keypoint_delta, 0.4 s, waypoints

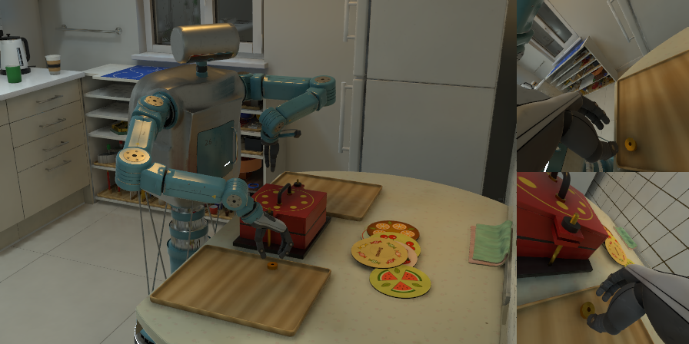R 35 798 1482, 0 100 -1, 98 0 20, 34, tips 15 22 124, 24 71 125, 6 72 125. L 42 715 1977, 0 100 -1, 17 -1 -99, 33, tips 15 -23 124, 24 -71 125, 6 -71 125. Base. Camera 1614, 0 35 94, 100 1 0

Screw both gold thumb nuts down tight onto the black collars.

R500500500496500499505500501t500500499i500500500m500500500 L495581510492501495506501506t500501500i500500500m500500500 B500500500
